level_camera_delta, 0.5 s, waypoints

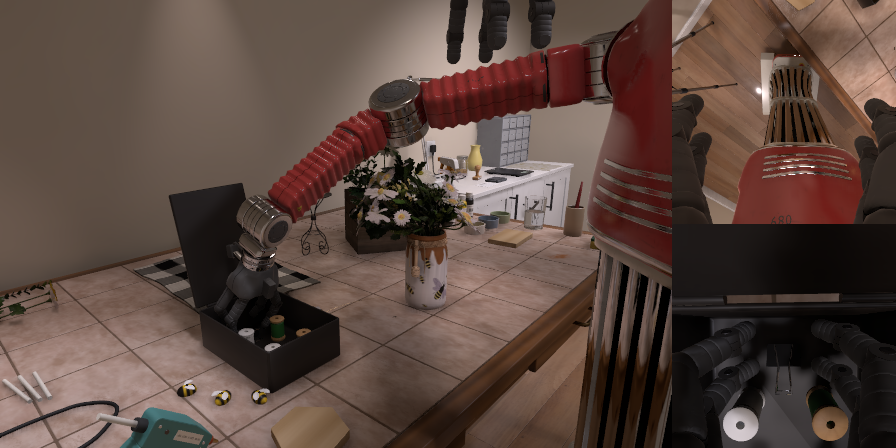R -187 414 815, -25 93 26, 71 0 71, 45, tips 18 -30 147, 18 30 147, -18 32 147, -18 -30 146. L 155 -53 483, 0 100 0, 0 0 100, 126, tips 18 74 147, 18 -74 147, -18 -74 147, -18 74 147. Camera 448, -1 26 97, 100 2 0

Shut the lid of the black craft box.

R510407506493524507501t500500500i500500500m500497499 L500500500500500500500
